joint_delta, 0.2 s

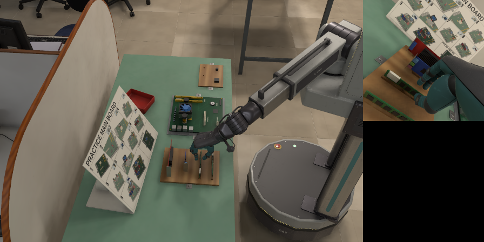R joints -64 78 127 -36 -50 60, 423 600 52, 9 5 -99, 93 37 10, 16, tips 15 32 122, 24 63 123, 6 63 123, -9 31 78, -18 32 70. Torso joints 688. Base. Camera 74 1499 1228, 31 -63 -71, -90 -43 0

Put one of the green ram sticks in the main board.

R500489502494510509500t500500500i500500500m500500500r500500499l500500500 B500500500
